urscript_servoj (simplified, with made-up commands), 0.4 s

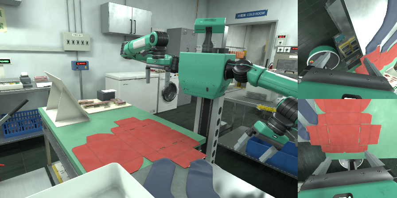R joints 104 19 -86 91 -76 98 -106, 567 -14 275, 0 0 -100, 0 -100 0, 110. L joints 40 73 -40 98 99 -77 59, 553 442 71, 15 -43 -89, 64 -65 41, 110. Torso joints 622. Base. Camera 1260 537 427, -73 -63 -26, -66 75 4
right: servoj([1.8176, 0.3317, -1.4979, 1.5946, -1.3331, 1.7156, -1.8527])
right: rq_move(0)
left: servoj([0.6939, 1.2807, -0.6935, 1.7180, 1.7280, -1.3388, 1.0267])
left: rq_move(0)
set_torso([0.622])
set_base([0.000, 0.000, 0.0000])

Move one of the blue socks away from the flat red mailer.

right: servoj([1.8185, 0.3314, -1.4973, 1.5953, -1.3321, 1.7161, -1.8514])
left: servoj([0.9750, 1.0773, -0.9607, 1.6517, 1.6589, -1.3682, 1.1157])
set_base([0.000, 0.000, 0.0001])
